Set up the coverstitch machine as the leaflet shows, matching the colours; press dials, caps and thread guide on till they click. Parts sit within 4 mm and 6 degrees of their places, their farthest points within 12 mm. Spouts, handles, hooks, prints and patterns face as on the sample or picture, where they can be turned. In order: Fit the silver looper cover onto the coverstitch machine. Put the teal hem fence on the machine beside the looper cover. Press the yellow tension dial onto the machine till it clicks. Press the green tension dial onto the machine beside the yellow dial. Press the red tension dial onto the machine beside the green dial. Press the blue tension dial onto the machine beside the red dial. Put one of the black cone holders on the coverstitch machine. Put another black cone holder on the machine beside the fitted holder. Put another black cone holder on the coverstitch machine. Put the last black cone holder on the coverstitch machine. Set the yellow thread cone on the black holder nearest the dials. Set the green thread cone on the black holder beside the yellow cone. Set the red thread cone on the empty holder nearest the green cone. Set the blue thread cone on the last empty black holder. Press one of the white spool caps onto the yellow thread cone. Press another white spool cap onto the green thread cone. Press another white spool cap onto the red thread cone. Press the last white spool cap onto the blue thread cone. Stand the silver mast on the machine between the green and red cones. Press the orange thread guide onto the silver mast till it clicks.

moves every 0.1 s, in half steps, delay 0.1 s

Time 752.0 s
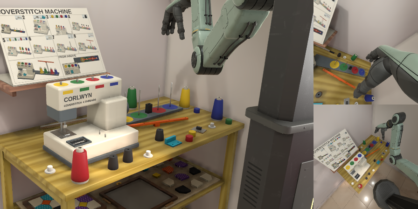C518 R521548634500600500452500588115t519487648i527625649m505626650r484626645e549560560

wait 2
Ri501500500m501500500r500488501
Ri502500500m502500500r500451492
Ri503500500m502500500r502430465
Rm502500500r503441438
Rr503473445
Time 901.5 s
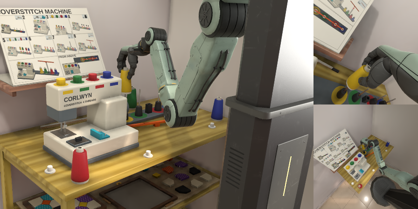C518 R472595642482595526445469577039t520523649i531581650m508581649r486551568e528605547

R501534498
R501548498
R500560500
R500572500
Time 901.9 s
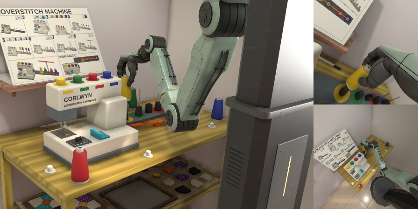C518 R472604642482595525445469577039t520523649i531581650m508581649r486551568e530607543

R498576499
R500570500
R501562498
R501548498
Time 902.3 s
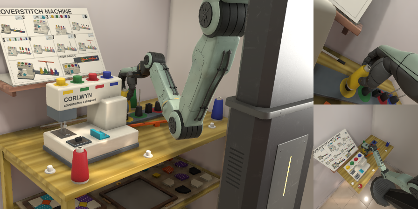C518 R472620642482595525445469577039t520523649i531581650m508581649r486551568e533611536

R501532498
R500516500
R500510500
hold
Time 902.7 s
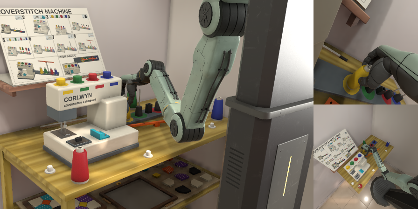C518 R472626642482595526445469577039t520523649i531581650m508581649r486551568e534612533

R500502500
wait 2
Rt500510499i499496500m500495499
Rt500499500i500499500m500499500
Ri500501500m500501500
hold
Rt500500499i500501500m500501500
Rt500499500i500501500m500501500
Rt500495500i500506500m500505500r500500501
Rt500493501i500512500m500513500r500498506
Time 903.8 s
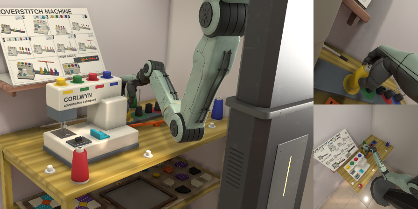C518 R472627642482595526445469577044t519520648i531583650m508583650r486551568e534612533

R500500500t500496500i500510500m500510500r500499506
Rt501500500r500499507
Rt500503500r500499506
Rt500503500r500498505
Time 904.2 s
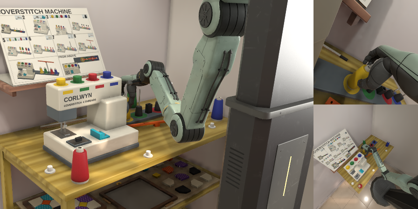C518 R472627642482595526445469577060t519515649i531594650m508594650r486550574e534612533

Rr500499503
hold
Rr500500501
hold
R500494500
R500484500
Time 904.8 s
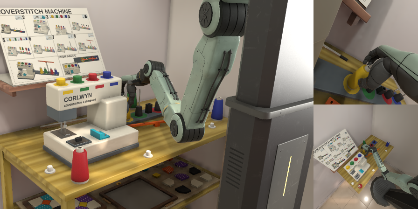C518 R472627642482595526445469577057t519518649i531594650m508594650r487548580e534612533

R500468500
R500448500
R500434500
R502434501
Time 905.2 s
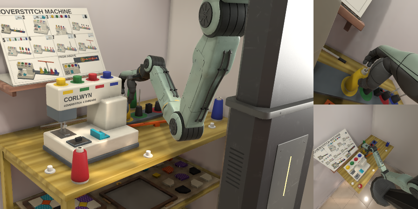C518 R472620642482595526445469577057t519518649i531594650m508594650r487548580e533611535

R507450513498508499500t500499500i500502500m500502500
R517470531500516500500
R519490548500524500500m500501500
R519502560500530500500t500499500
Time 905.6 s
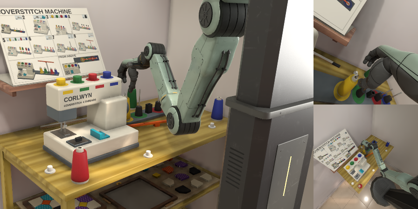C518 R475608647484595527452469582059t519517649i531596650m508596650r487548580e530608542

R513508568503532500500
R503512571503534500500
R495514572503534500500
R493516571503532500500
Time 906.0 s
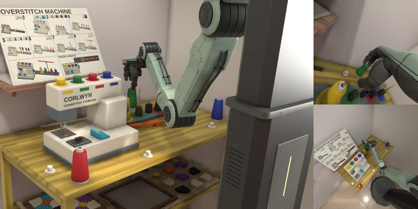C518 R477610662491595530473469591060t519517649i531596650m508596650r487548580e525603549

R494516569503532500500
R496516570503532500500
R494514569504532501500
R496514568504532501500
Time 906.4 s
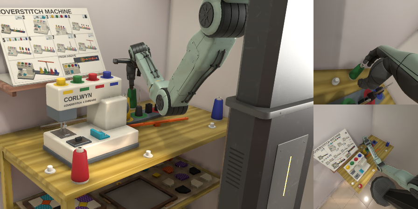C518 R477613676498595532493468595060t519517649i531596650m508596650r487548580e520596556

R495514562503530500500
R495512555503524500500
R496510545503520500500
R497508533503516500500
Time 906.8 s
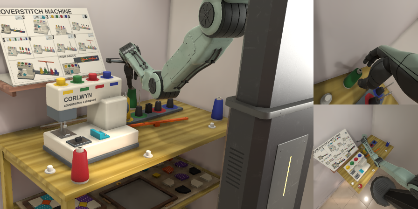C518 R477616690505594533515467593060t519517649i531596650m508596650r487548580e513584566

R497504523501510498500
R497502513501506498500
R498502506
R500502503502502501500
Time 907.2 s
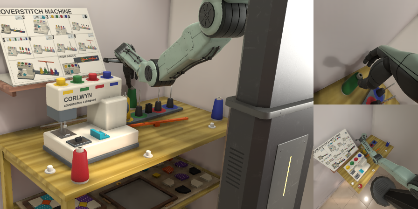C518 R476618696509594533523466591060t519517649i531596650m508596650r487548580e509576572

R500500503
hold
hold
R501514498
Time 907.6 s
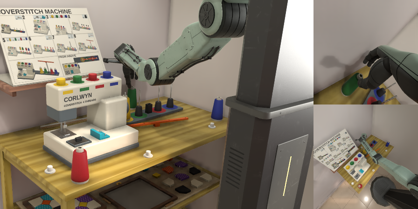C518 R476618696508594533524466591060t519517649i531596650m508596650r487548580e509575572

R502530497
R501542498
R500546500
R500540500
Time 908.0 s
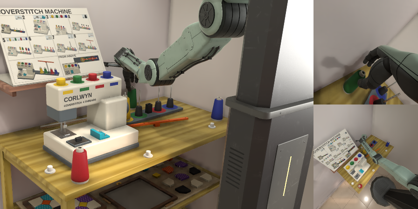C518 R476624696508594533524466591060t519517649i531596650m508596650r487548580e509575572

R501530498t500502500i500498500m500498500
R501518498t500505500i500495500m500495500
R500510500t500505500
Rt500505500i500495500m500495500
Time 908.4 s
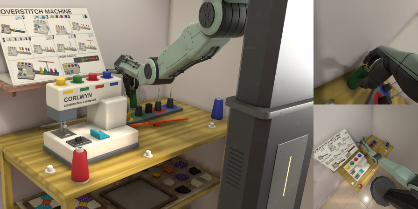C518 R477631696508594533524466591056t519518649i531594650m508594650r487548580e509575573

R500500500498500499500t500504500i500495500m500495500
Rt500504500i500495500m500495500
Rt500504500i500495500m500495500
Rt500499500i500495500m500495500
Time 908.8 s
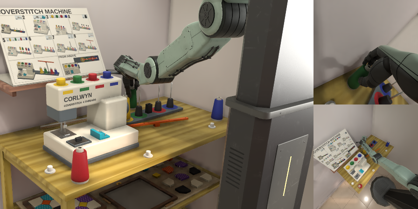C518 R477631696509594533524466591045t520523649i531587650m508587650r487548580e508574573

Ri500495500m500501500
R500500500t500505499i499499499m500499499
Rt501514498i499498499m500496499r500501497
Rt501520496i499494498m500492497r500500496
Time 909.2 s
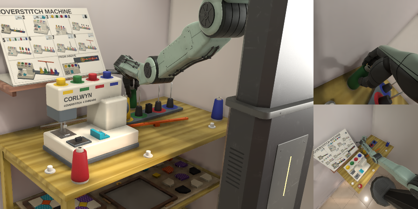C518 R477631696509594533524466591043t519522649i531583650m508586650r487548580e508574573

Rt501519496i499492498m500491497
Ri499491498r500500497
Rr500500497
Rr500500497
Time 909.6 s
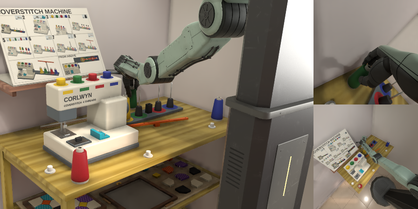C518 R477631696509594533524466591039t520526648i531584649m508585649r487548575e508574573

Rr500501497
R500498500r500501497
R500490500
R501482498r500501497
